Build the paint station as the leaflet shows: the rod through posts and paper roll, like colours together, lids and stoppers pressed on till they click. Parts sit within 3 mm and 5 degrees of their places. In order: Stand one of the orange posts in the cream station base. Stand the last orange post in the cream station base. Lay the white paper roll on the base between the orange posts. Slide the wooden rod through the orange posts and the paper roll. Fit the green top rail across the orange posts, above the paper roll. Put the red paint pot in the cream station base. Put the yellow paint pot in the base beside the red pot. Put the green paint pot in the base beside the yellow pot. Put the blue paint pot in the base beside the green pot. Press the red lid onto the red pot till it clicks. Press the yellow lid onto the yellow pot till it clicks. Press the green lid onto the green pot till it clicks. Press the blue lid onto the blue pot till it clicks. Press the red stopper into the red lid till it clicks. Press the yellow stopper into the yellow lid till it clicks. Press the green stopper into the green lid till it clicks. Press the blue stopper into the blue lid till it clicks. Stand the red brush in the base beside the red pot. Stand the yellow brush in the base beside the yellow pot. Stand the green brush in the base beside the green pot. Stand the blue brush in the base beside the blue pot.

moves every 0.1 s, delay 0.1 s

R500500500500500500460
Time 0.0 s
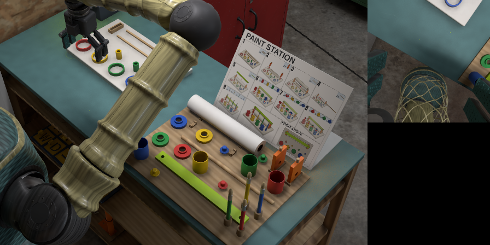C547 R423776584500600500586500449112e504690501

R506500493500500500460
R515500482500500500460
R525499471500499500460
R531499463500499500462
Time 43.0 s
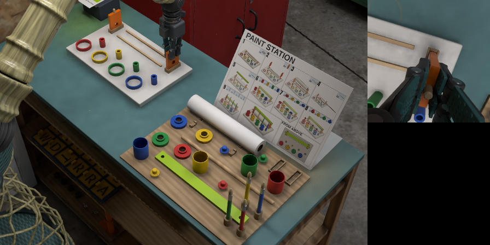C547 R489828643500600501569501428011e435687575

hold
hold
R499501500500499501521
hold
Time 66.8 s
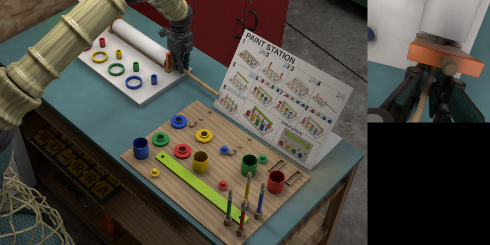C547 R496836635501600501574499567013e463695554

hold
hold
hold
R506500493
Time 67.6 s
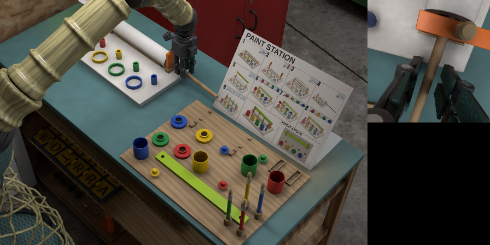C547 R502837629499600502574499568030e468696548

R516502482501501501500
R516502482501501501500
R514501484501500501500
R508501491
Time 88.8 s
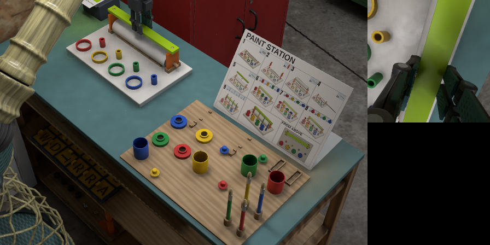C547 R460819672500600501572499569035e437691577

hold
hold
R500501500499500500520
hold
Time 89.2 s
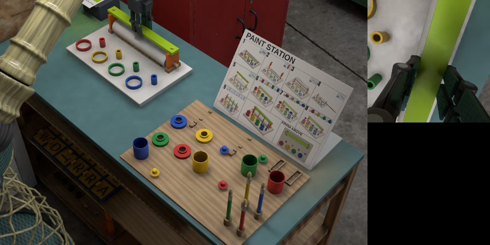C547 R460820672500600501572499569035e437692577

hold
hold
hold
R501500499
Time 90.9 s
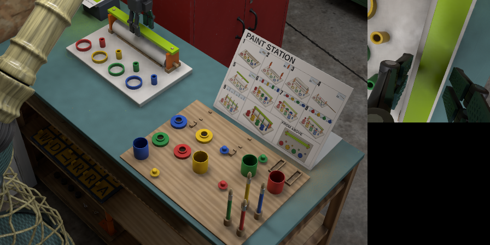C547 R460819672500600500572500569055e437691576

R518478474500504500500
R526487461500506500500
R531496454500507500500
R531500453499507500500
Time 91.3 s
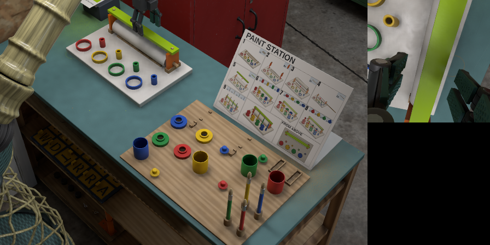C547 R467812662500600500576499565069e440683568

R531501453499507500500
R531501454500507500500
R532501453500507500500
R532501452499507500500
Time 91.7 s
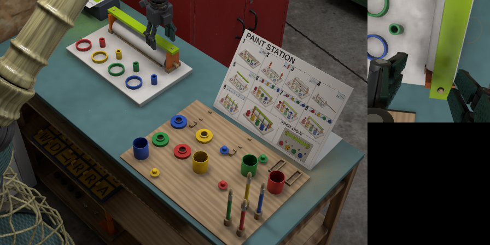C547 R480813642500600501582499557069e447677556

R531501453499507500500
R531500454500507500500
R530501454500507500500
R531501453499507500500
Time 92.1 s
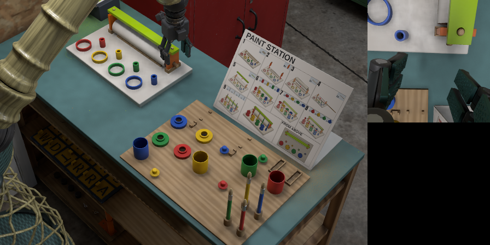C547 R494813621500600501588500548069e453674542

R531501454499507500500
R531501454499507500500
R530501453500507500500
R531501454500507500500
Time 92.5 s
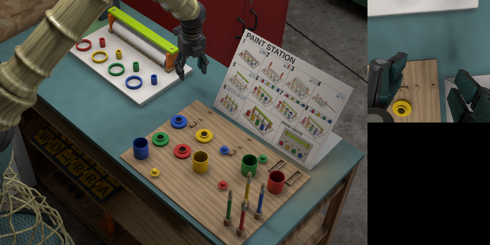C547 R509814598500600500593500537069e461672526

R531501454499507500500
R530501455499507499500
R531501454500507499500
R531501453500507500500
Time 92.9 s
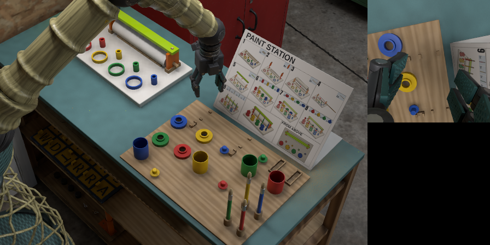C547 R522814578500600501596500527069e466672513

R531501453499507500500
R531501454499507500500
R530501455500507499500
R530501454500507499500
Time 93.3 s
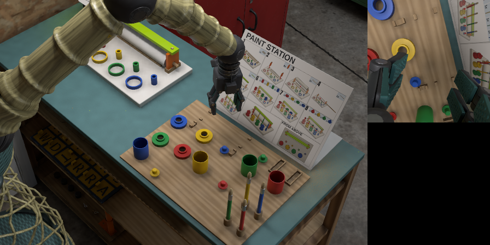C547 R534815560500600501598500518069e469673503

R531501454499507500500
R531501454499507500500
R531501454500507500500
R531501454500507499500
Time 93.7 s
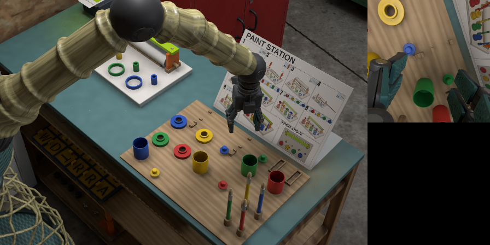C547 R547816540500600500600500507069e473677491

R530501454499507499500
R530502454499507499500
R530506455500507500500
R528512457500507500500
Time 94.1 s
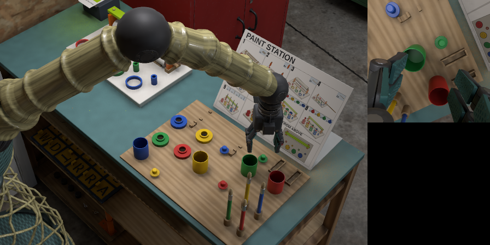C547 R560817520500600501600500497069e477682480

R521520470500505499500
R512522484499503499500
R504514494
hold
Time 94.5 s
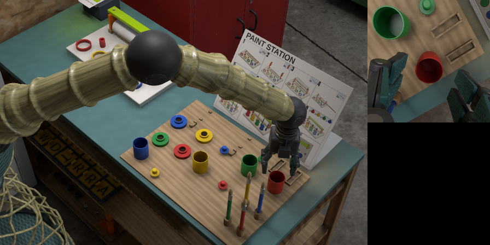C547 R570824506500600501599500489069e482690474

hold
hold
R500510500
R500520501
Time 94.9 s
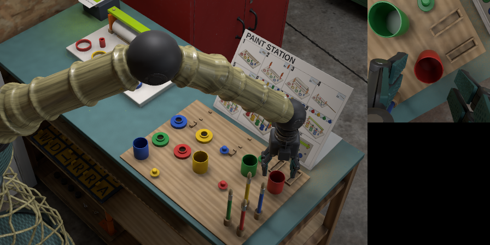C547 R570825505500600500599500489069e482691474

R499524501
R499521501
R499516501
R499510501
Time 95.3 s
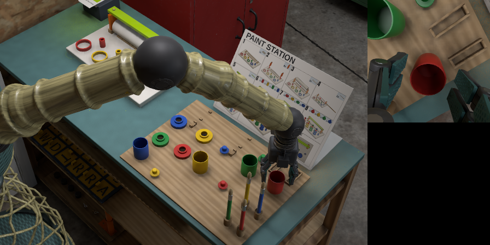C547 R570835506500600500599500489069e485696476

hold
hold
hold
R500499500501500500460
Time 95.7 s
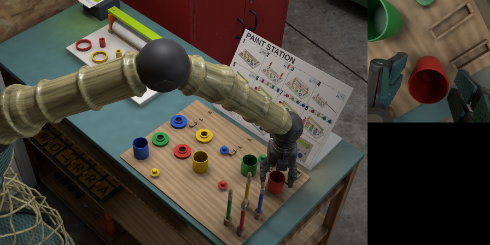C547 R570837506500600500599500489069e486698476

R500500500501500500460
R500500500500500500460
R499499500500499500460
R499499499500500500490
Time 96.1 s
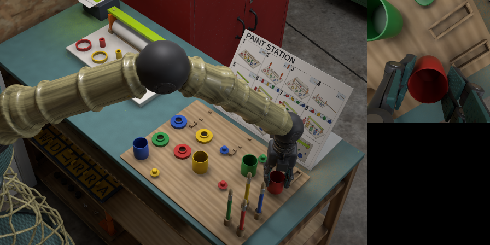C547 R570837506500600501599500489047e486698476

R499499499500500500490
R499499500500500500490
hold
hold
hold
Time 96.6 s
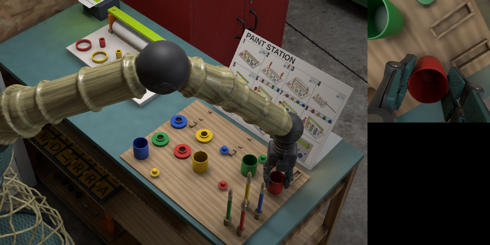C547 R570837505500600501599500489047e486698475

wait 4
R499499501
hold
hold
hold
R499483501
R496467504e489480494
R489455510
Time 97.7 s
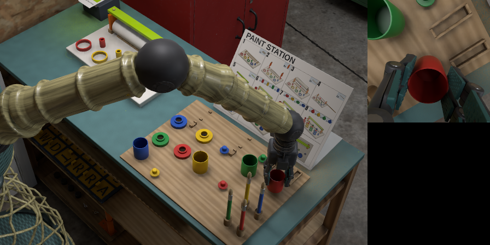C547 R570833506500600501599500489047e485696475

R481454518
R474460527
R468470533
R463481536
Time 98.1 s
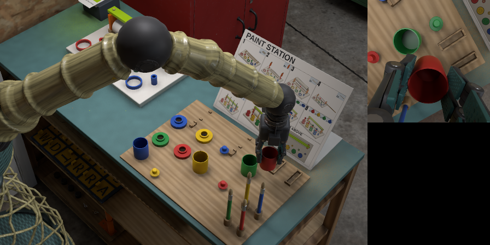C547 R561816515501600501599499489047e477683475

R461489538
R459494539
R459496540
R459497540
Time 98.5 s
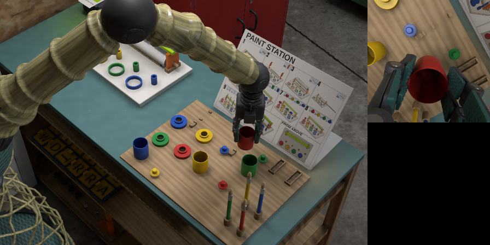C547 R544812531501600501599499489047e469672485

R460498541
R460500541
R460501541
R459502539
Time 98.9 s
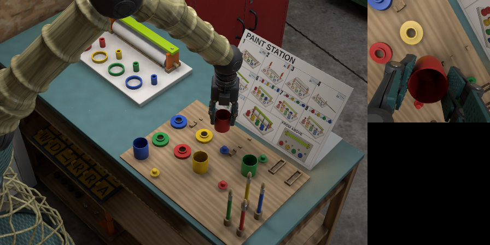C547 R527811549500600501599500489047e462665498

R459502539
R460502539
R460502540
R460503540
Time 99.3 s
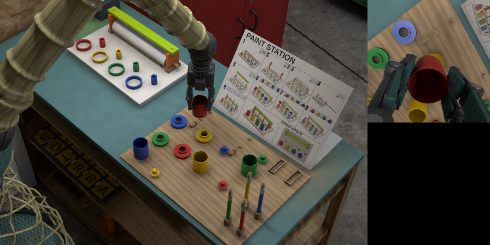C547 R508812568500600501599500489047e453661516

R460503539
R460503539
R461502539
R460503539
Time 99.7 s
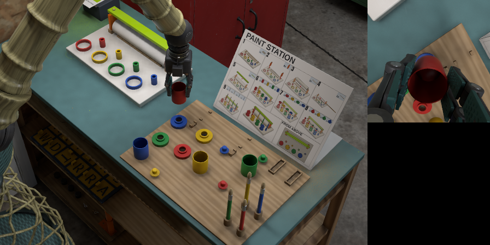C547 R493814583500600501599500489047e447660527

R460503540
R460503540
R461503539
R461503539
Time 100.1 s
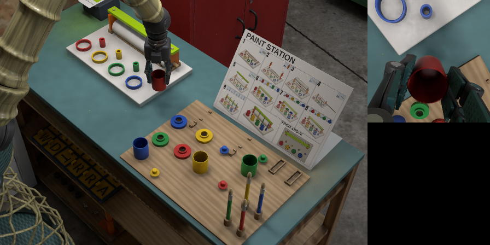C547 R476815600500600501599500489047e438659541

R460503540
R460503539
R460503539
R460503539
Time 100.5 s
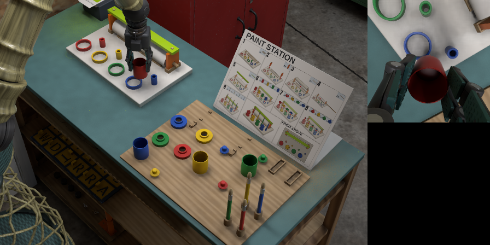C547 R459817617500600501599500489047e427661554

R460503540
R461503539
R462502539
R460503539e487511518
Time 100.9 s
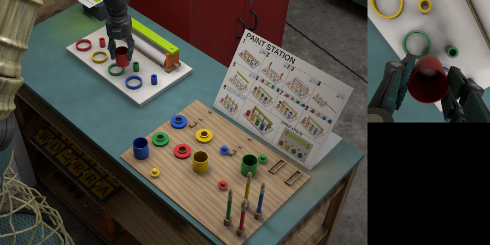C547 R442818635500600501599500489047e416664566

R459503540e500514514
R460504539e507516513
R461503539e510518513
R460503539e511521515
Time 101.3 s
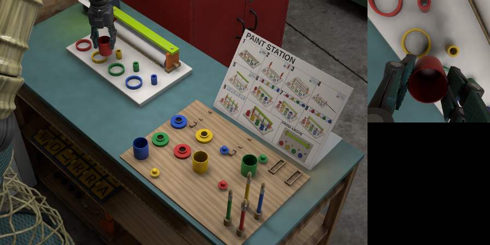C547 R422819654500600501599500489047e413672575

R460503540e511523516
R461505539e512527518
R463507537e512530518
R471511529e514531516
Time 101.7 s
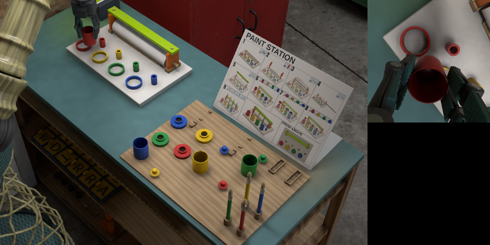C547 R408821669500600501599500489047e417680580

R481515519e516528513
R491511509e512517507
R497504503
hold
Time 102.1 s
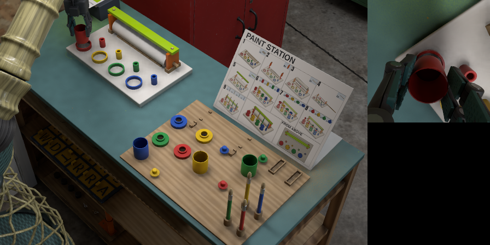C547 R401826676500600501599501489047e422691586

hold
R500500500
hold
R501501499
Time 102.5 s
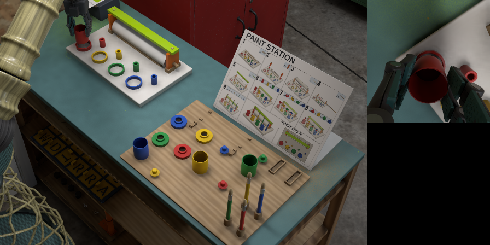C547 R401826676500600501599501489047e422691586

R502501499
hold
hold
hold
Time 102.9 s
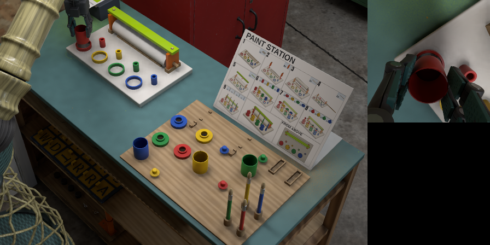C547 R401826676500600501599501489047e422691586

R500505500e504505501
R500510500e508510502
R500512500e510512502
R500510500e509510501
R500509499
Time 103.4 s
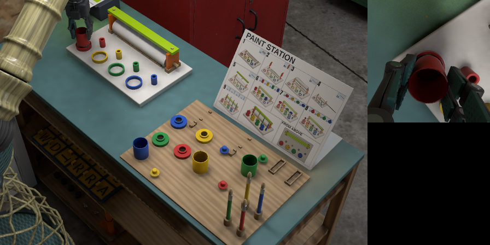C547 R401830676500600501599501489047e425694587

R499510500
R499508500
hold
hold
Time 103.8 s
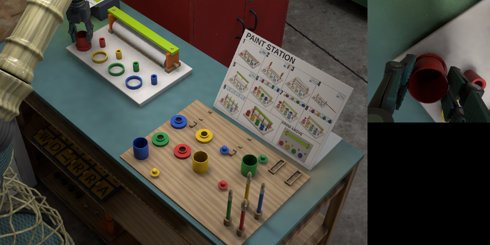C547 R401833676500600501599501489047e426697588

R500500499500500500522
hold
R500500500
hold
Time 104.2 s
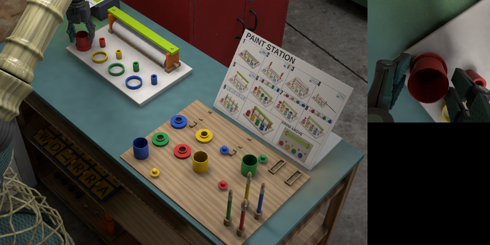C547 R401833676500600501599501489069e426697588

hold
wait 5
R501485498
R504470494
R513465482e512474476
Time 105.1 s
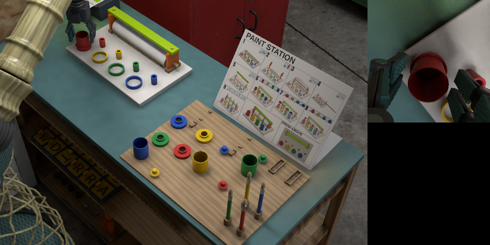C547 R401832676500600501599501489069e426696587

R523471468e520472468
R531481460e524474465
R533490456e524479465
R533496455e524483466
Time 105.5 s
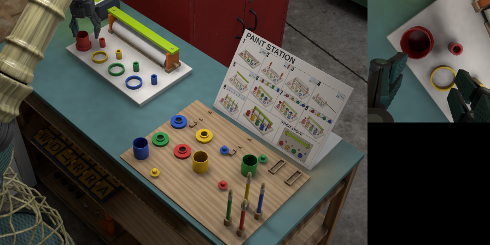C547 R410819664500600502599500489069e433684574

R534499455e523486467
R535501454e523487467
R535501454e522489466
R534500455e521489465
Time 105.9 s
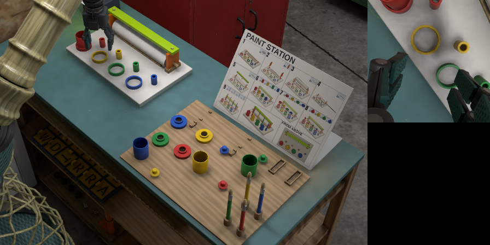C547 R426819642500600502599501489069e445675555

R533501454e520491465
R533500455e519492464
R534500455e518493463
R534501455e518494463
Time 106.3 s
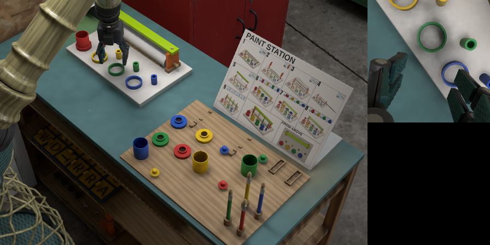C547 R439819624500600502599501489069e452672543

R534501455499500499500e517495462
R533501455e517497461
R533500455
R533500456
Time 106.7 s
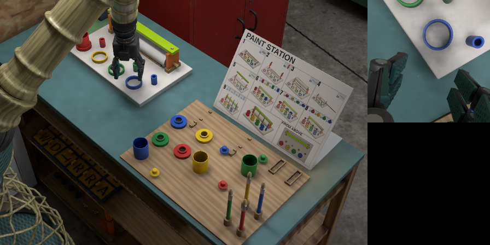C547 R455819602500600502599500489069e461670521

R533501456e514500457
R534500456e514502455
R534500455e512503454
R533500455e510503455
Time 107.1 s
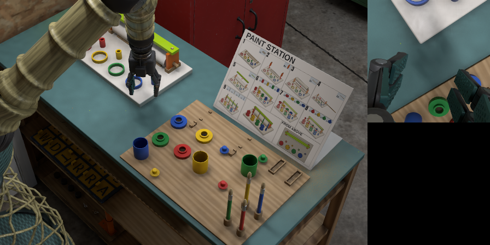C547 R468820585500600502599500489069e466670507

R533500455e508504455
R534501455e507505455
R534501456e506507454
R534500456e504508454
